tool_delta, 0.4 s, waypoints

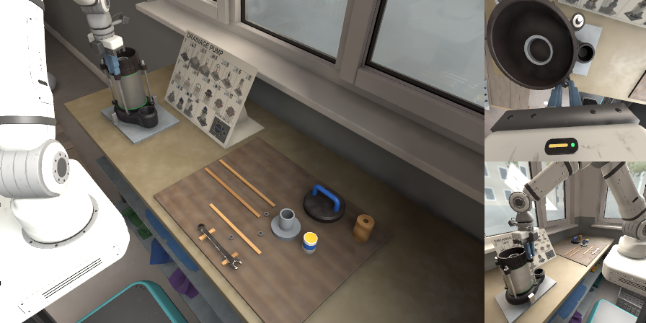R -440 568 1069, 0 100 1, 85 1 -53, 12. Base. Camera 809, 0 68 73, 100 1 0

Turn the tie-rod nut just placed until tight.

R501503501500500420515 B500500500
